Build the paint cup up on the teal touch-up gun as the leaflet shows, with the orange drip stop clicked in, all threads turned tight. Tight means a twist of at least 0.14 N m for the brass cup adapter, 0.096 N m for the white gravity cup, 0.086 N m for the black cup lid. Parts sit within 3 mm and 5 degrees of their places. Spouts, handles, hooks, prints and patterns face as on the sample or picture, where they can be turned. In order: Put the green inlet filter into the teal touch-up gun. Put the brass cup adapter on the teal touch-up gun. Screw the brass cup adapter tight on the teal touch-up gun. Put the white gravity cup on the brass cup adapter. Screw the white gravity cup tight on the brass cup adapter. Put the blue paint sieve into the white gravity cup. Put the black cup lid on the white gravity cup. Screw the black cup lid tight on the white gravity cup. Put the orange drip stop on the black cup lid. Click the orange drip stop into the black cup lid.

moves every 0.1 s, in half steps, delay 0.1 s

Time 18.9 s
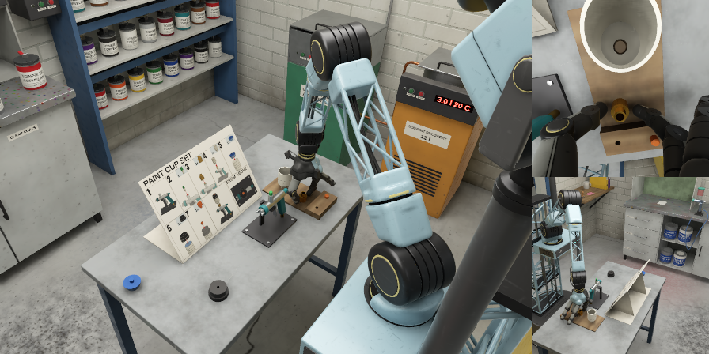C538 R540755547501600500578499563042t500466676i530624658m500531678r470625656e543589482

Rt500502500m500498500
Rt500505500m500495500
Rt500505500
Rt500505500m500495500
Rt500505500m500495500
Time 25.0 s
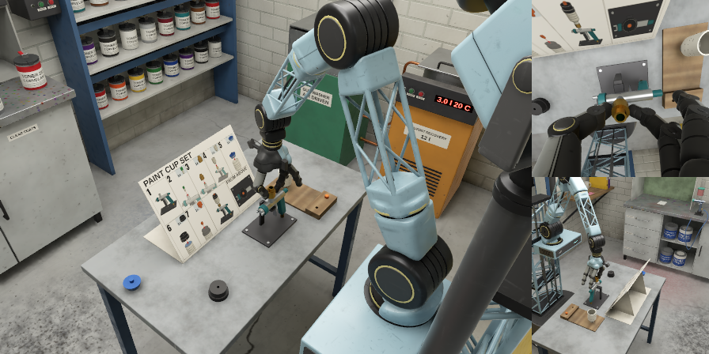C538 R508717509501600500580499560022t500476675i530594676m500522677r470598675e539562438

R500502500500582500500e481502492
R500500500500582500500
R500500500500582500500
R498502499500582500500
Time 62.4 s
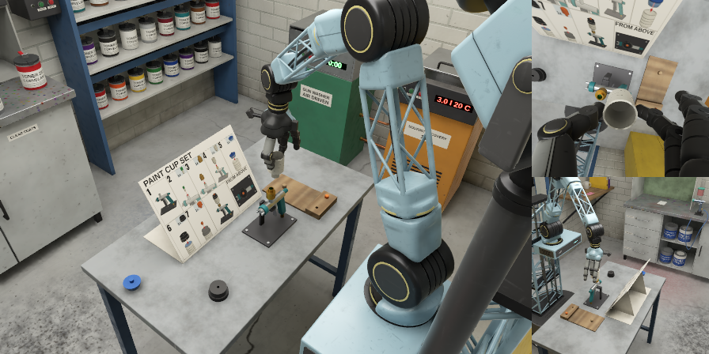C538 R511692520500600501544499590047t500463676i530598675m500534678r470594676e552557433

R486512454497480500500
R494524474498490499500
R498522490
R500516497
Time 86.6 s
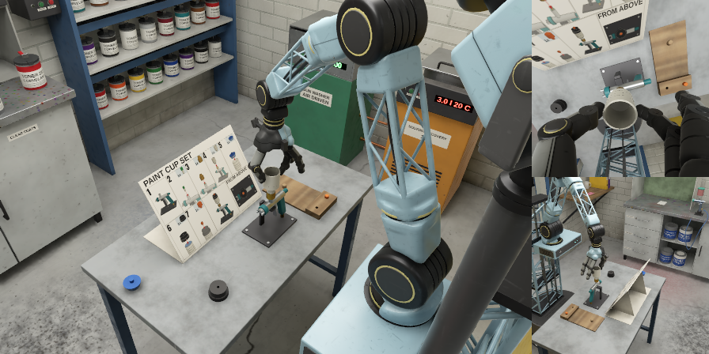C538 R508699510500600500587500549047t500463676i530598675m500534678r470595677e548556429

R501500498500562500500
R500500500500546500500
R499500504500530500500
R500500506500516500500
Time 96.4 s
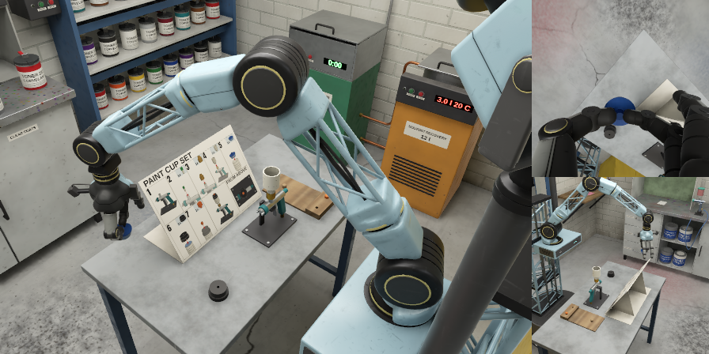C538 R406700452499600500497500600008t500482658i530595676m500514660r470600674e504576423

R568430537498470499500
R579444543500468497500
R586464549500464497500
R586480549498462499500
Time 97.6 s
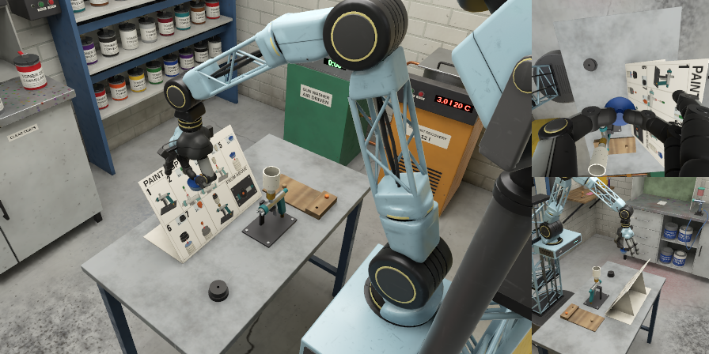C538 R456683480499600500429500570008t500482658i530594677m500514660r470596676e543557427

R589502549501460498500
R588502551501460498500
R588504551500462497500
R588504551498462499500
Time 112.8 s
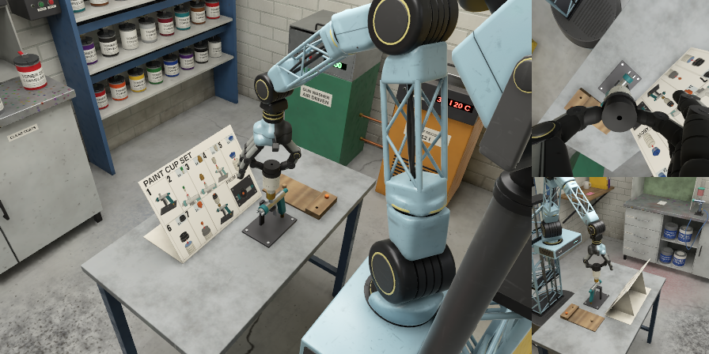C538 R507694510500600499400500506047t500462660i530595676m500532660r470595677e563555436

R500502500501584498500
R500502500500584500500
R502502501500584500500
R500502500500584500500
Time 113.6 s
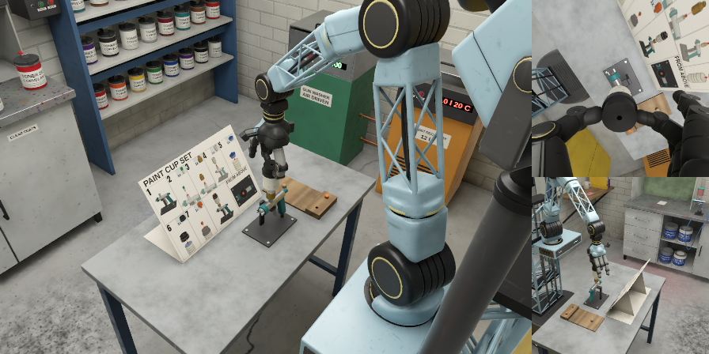C538 R508694510500600500472500596047t500462660i530595676m500532660r470595677e558555432

R500502500500582500500
R500500500500582500500
R500500500500584500500
R500502500500584500500
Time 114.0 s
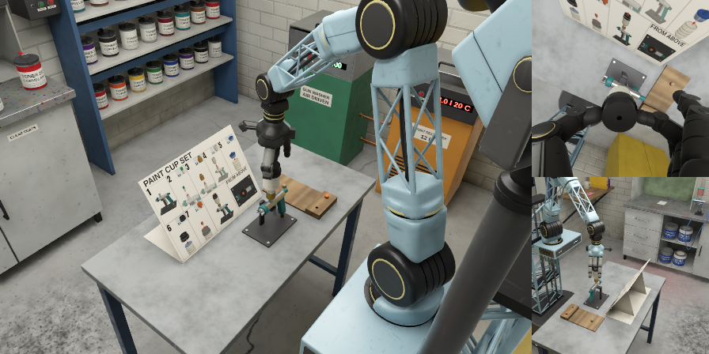C538 R508695510500600500531500595047t500462660i530595676m500532660r470595677e557555431

R500502500500584500500
R500500500500584500500
R500500500498584499500
R500502500498584499500
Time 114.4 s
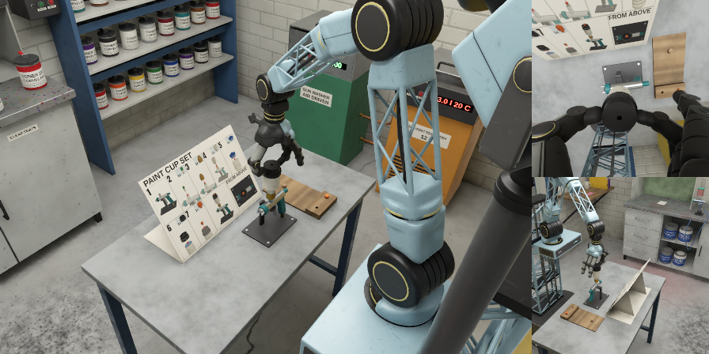C538 R508695510500600500580500559047t500462660i530595676m500532660r470595676e554555430

R500502500500584500500
R500500500500582500500
R500500500500572500500
R500500500500558500500
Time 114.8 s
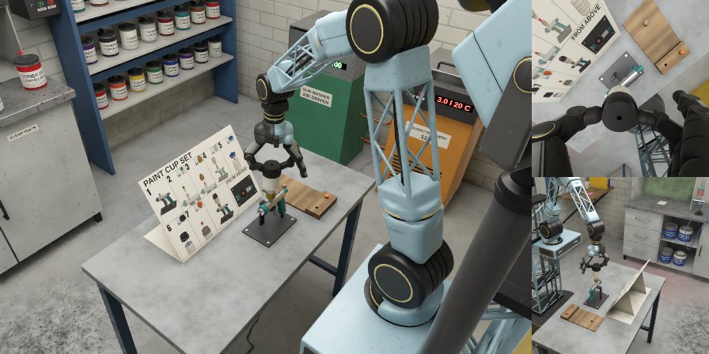C538 R508695509500600500600500504047t500462660i530595676m500532660r470595677e552555428

R500500500500542500500
R500500500500526500500
R500500500500512500500
hold
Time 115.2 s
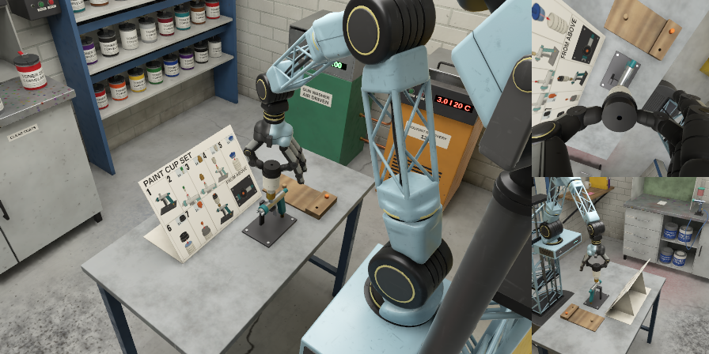C538 R508695509500600500597500477047t500462660i530595676m500532660r470595677e550555427

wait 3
R500502500
hold
hold
Rt500505497m500494499
R502502501500498500500t500500501m500499500
R502502501500494500500t500499501m500501500
R499502502500492500500
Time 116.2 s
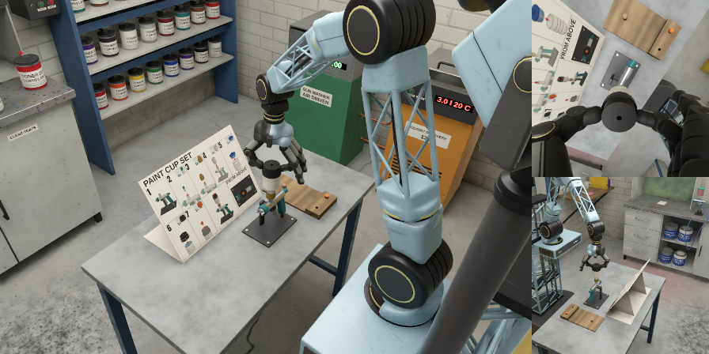C538 R508695509500600500597500477048t500461660i530595676m500532660r470595676e550555427

R499502502500490500500t500499502m500501500
R500500500500484500500t500499502m500501500
R500500500500468500500t500495508i500502499m500505505r500502499
R500500500500452500500t500495509i500514493m500510512r500516492
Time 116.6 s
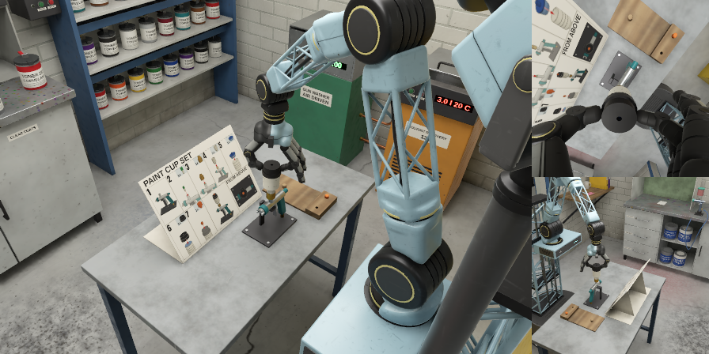C538 R508695509500600500599500487051t500459662i530595676m500534660r470595676e550555428

R499500502500436500500t500497506i500520489m500508510r500522487
R502500501500424500500t500501501m500503506r500522486
R502500501500418500500t500501500i500516489m500499501r500515489e518500510
R500500500500418500500t500501499i500512491r500510492
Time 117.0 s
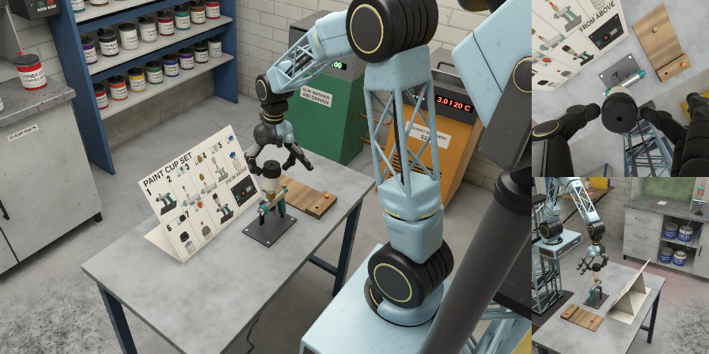C538 R508695510501600500594499535063t500456669i530613666m500543671r470616664e552555429

R499498502500418500500t500501499i500509492r500506495
R497498500499418502500i500505496
R500500500499418502500t500500499r500502498
R502500501500418500500
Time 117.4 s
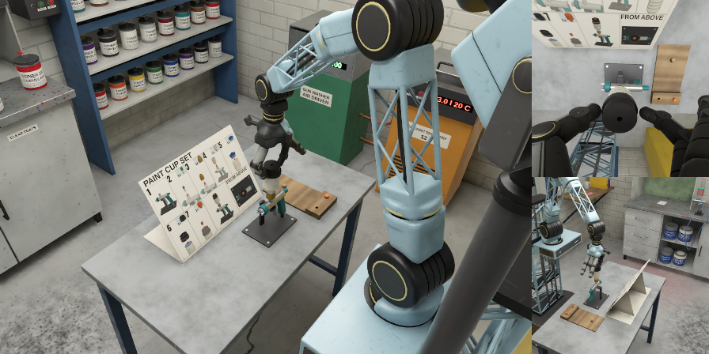C538 R508695510500600500557500582062t500457669i530624657m500542671r470623658e555555430

R500500500500418500500
R499498502500418500500r500503497
R500500500500418500500r500503497
R500500500500418500500i500501499
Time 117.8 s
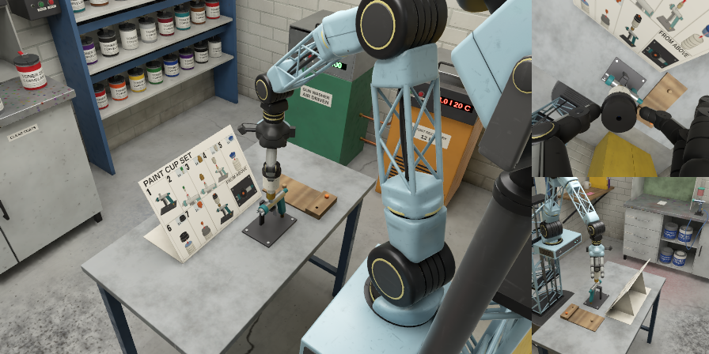C538 R508695510500600500501500600062t500456669i530624658m500542671r470622659e557555432

R498500499500418500500
R498498499500418500500
R500500500500418500500
R500500500500418500500r500504496
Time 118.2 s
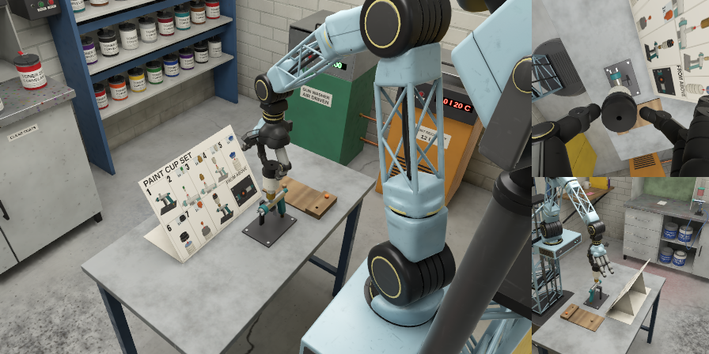C538 R507695510500600500444500583062t500456669i530624658m500542671r470622659e559555433

R500500500500418500500
R500498500500418500500
R498500499500418500500
R498500499498418499500e515502513
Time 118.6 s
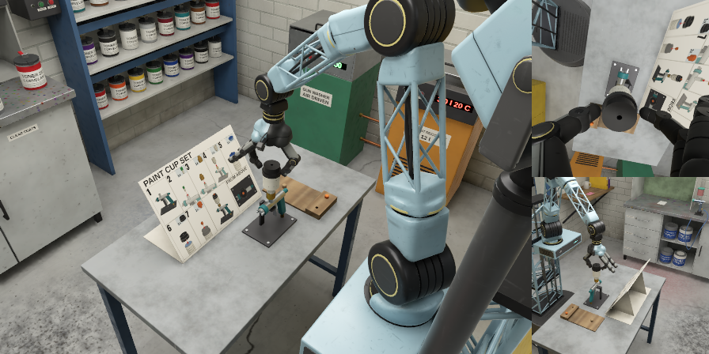C538 R507695510500600500407500537062t500456669i530623658m500542671r470622659e561555434

R501500498498418499500
R503500500500418500500
R501500498500418500500
R498500499500418500500
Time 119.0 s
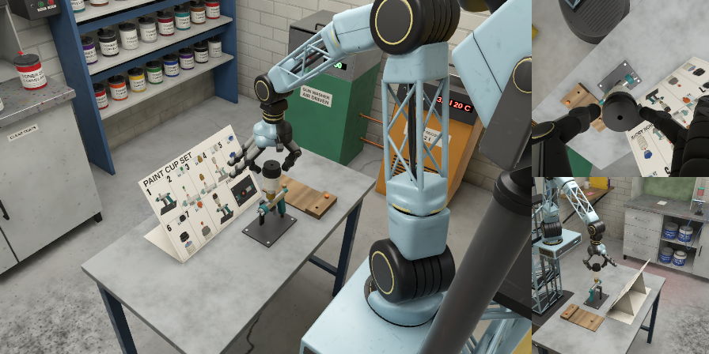C538 R508695509500600500402500478062t500456669i530623658m500542671r470622659e564556436

R500500500500418500500
R501500498500418500500
R501498498500418500500
R500498500500420500500
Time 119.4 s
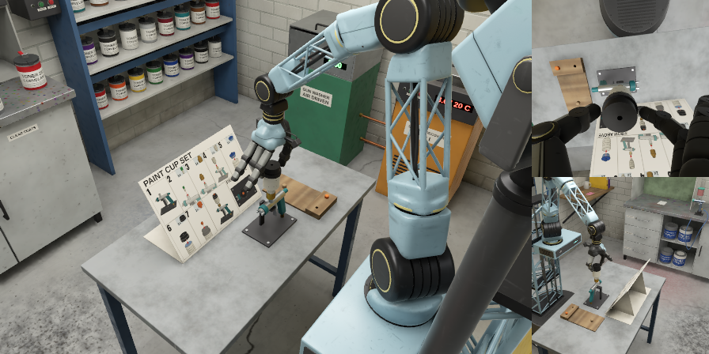C538 R507695509500600500432500427062t500456669i530623658m500542671r470622659e566556437

R502500501500430500500
R500500500500442500500
R501500498498460499500
R501500498498474499500
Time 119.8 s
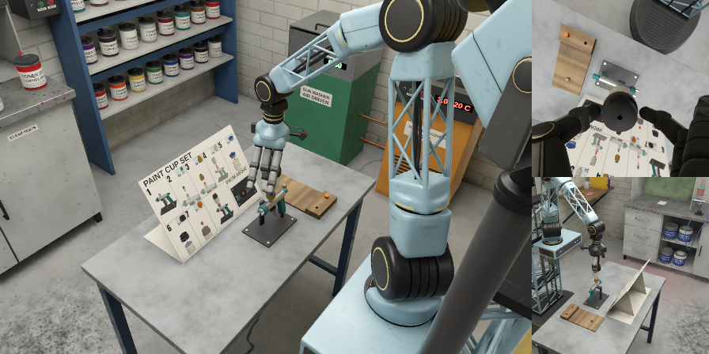C538 R508694509500600500473500404062t500456669i530623658m500542671r470622659e569556439

R500500500500488500500
hold
hold
hold
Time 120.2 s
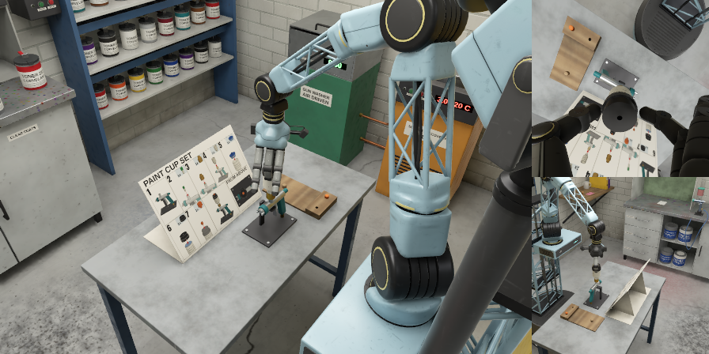C538 R508694509500600500481500402062t500456669i530623658m500542671r470622659e569556439

Rt500502497m500498497r500502498
R500500500500504500500t500505492m500495492
hold
R500500500500506500500m500496492r500503497
R500500500500512500500t500502497m500496495
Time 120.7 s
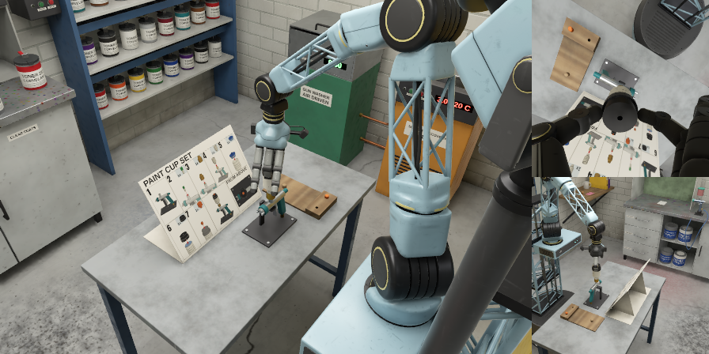C538 R508695509500600500479500402052t500461662i530623658m500537664r470621660e569556439

R500498500500520500500t500501498m500495497
R498498499500532500500t500500502m500499499
R498498499500548500500t500500505i500500499m500495499r500503497
R499500502500566500500t500505504i500496503m500490497r500499500
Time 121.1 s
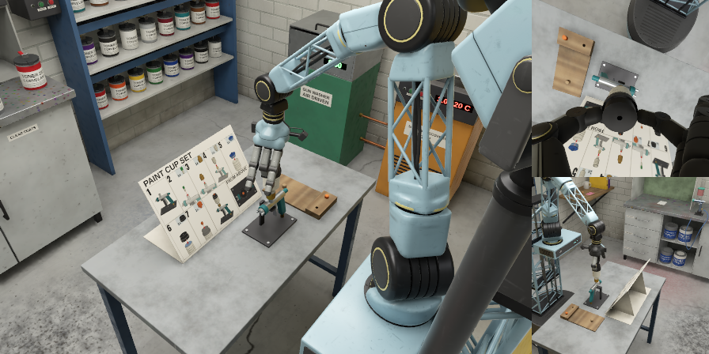C538 R508695509500600500461500408050t500461660i530623658m500534661r470620661e568556439

R499500502500578500500t500509502i500493506m500486495r500495504
R499500502500584500500i500492506r500493505
R499500502500584500500t500510494i500494504m500485494r500495504
R499502502500584500500t500510492i500494504r500497502
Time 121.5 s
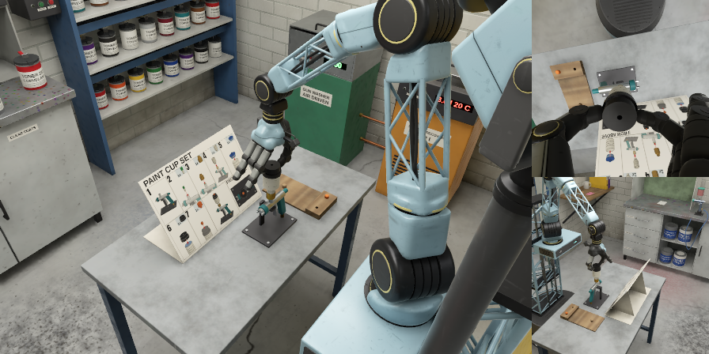C538 R507694509501600500418501443046t500463664i530614666m500533660r470611668e566556437

R499502502499584502500i500493505r500499500
R499498502500584503500t500510494i500492505m500485495r500499501
R502498501502584501500i500494504m500486496r500497502
R502498501500584500500i500499501r500494503
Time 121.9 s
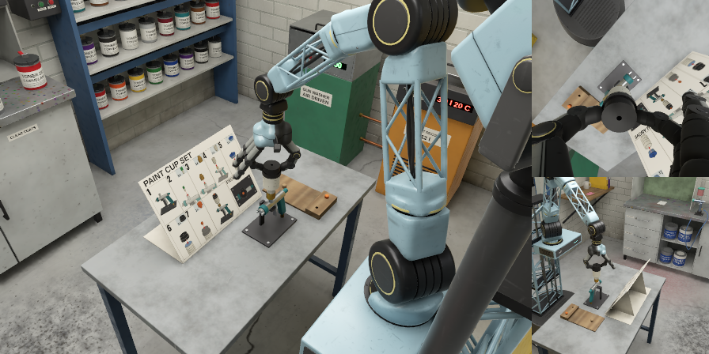C538 R507695509500600500400500500046t500462661i530605672m500532660r470609670e563556436

R500498503500584500500i500499500r500497502
R502498501500584500500i500500499r500498501
R502498501500584500500r500496502e495500496
R502498501500584500500i500497502m500487496r500498501
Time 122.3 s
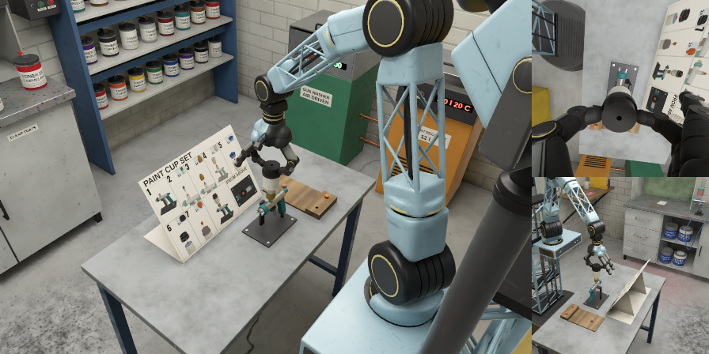C538 R507695510500600500418500558047t500462661i530603672m500532660r470605672e560555434

R502498501500584500500i500493503r500498501
R500498500500584500500i500493503r500497501
R502498501500584500500i500497501r500497501
R502498501500584500500i500497501
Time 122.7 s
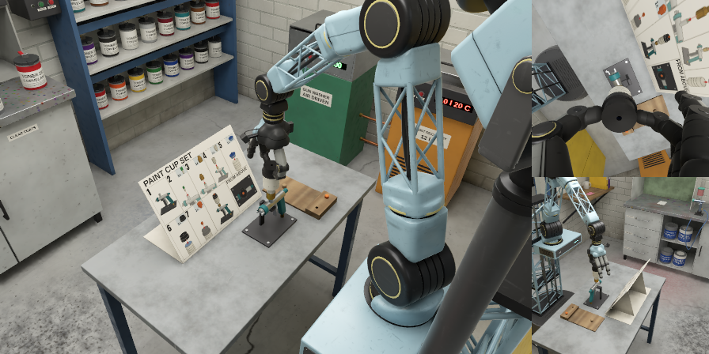C538 R508695510500600500467500594047t500462661i530597675m500532660r470600674e559555433

R502498501500584500500r500496501
R502498501500584500500
R500498500500584500500
R501498498500584500500
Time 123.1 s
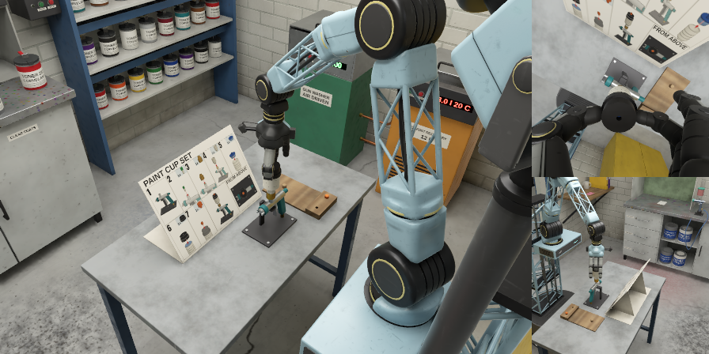C538 R508695510500600500527500596047t500461661i530595676m500532660r470596675e556555432

R501498498500584500500
R501498498500584500500
R500498500500584500500
R500498500500584500500
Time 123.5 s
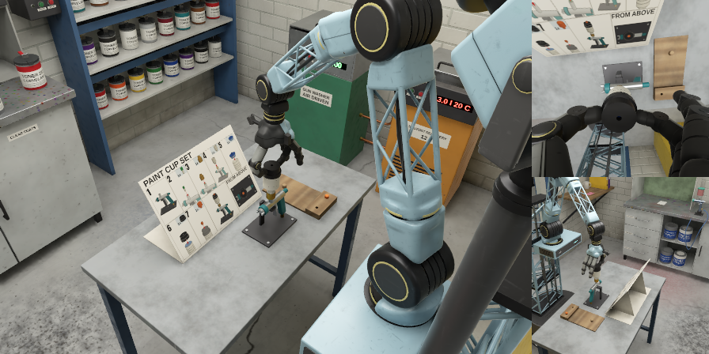C538 R508695510500600500578500563047t500462661i530595676m500532660r470595676e554555430

R500498500500584500500
R500498500500584500500
R500498500500584500500
R500498500500584500500
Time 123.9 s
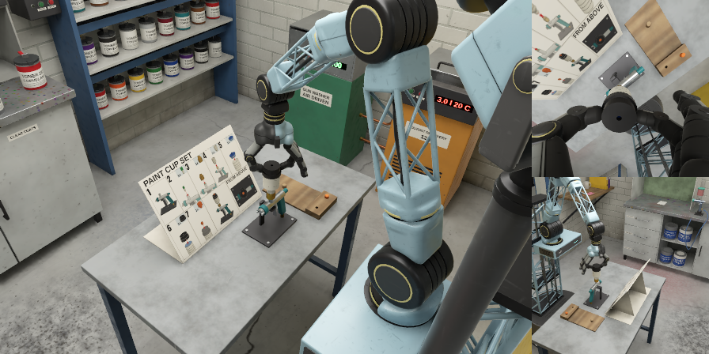C538 R508695510500600500600500507047t500462661i530595676m500532660r470595676e552555428

R500498497500582500500
R500500497500574500500
R500500497500562497500
R500500497500544497500
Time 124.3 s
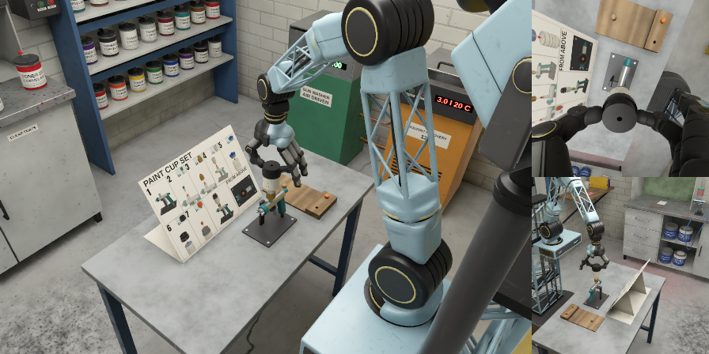C538 R508695510499600500589501454046t500462661i530595676m500532660r470595676e550555427

R497500495500528500500
R498500499500516500500
R500500500e505498504
hold
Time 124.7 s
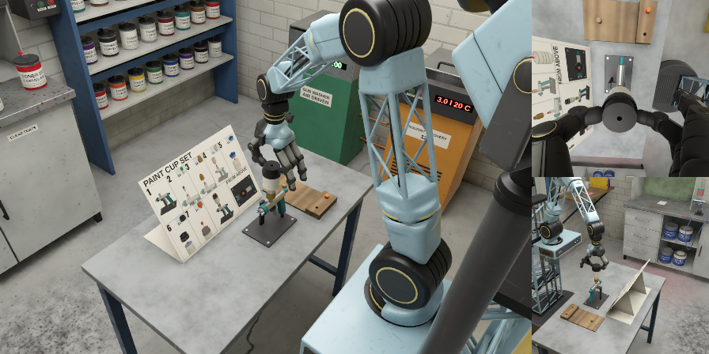C538 R508695509500600500579500439045t500463660i530595676m500532660r470595676e548556426

hold
Rt500507497m500490497r500499501
R498500499500504500500t500502499m500496499r500499500
Rt500500501m500500501r500500499
R500500500t500500501m500501500r500501500
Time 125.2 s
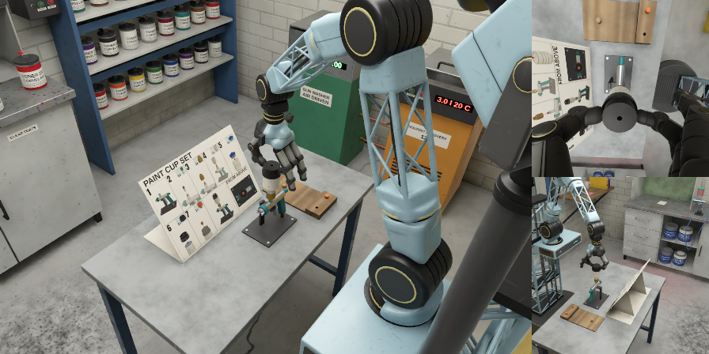C538 R508695509500600500579500439046t500463660i530595676m500532660r470595676e549555427

Rt500499502r500501500
R502500501t500499502m500500499
R500494500500502500500t500496506i500502499m500503502r500501499
R500486500t500493509i500511494m500508509r500511495
